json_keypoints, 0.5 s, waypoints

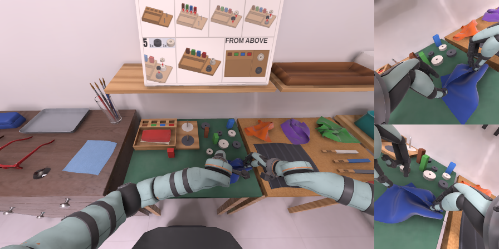R 414 -266 24, 0 34 -94, 100 1 0, 0, tips 13 38 105, 13 49 106, 6 38 54. L 413 -165 46, 1 -37 -93, -100 -1 -1, 19, tips 13 -17 104, 13 -62 105, 5 -36 62. Base. Head 0 37. Camera 179 -2 567, 66 0 -75, 0 -100 0
{"right": {"points": [413.9, -306.7, 136.3, 403.6, -265.8, 23.5, 423.6, -265.6, 23.5], "thumb": [13.2, 38.0, 105.1], "index": [13.1, 49.3, 105.5], "middle": [5.5, 37.6, 54.2]}, "left": {"points": [412.1, -120.2, 157.1, 393.6, -165.2, 45.7, 433.0, -164.7, 45.9], "thumb": [12.6, -17.1, 104.1], "index": [12.5, -61.7, 105.1], "middle": [5.1, -36.4, 62.0]}, "base": [0.0, 0.0, 0.000], "head": [-0.002, 0.650]}

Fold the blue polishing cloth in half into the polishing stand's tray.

{"right": {"points": [414.8, -307.9, 135.5, 404.6, -266.7, 22.8, 424.6, -266.7, 22.8], "thumb": [13.2, 48.4, 101.3], "index": [14.2, 41.2, 103.5], "middle": [5.5, 37.1, 54.3]}, "left": {"points": [409.1, -125.4, 136.7, 398.1, -171.2, 25.3, 428.5, -170.7, 26.2], "thumb": [13.8, -25.3, 103.2], "index": [13.8, -53.1, 104.1], "middle": [5.1, -36.4, 61.6]}, "base": [0.2, 0.3, 0.000]}
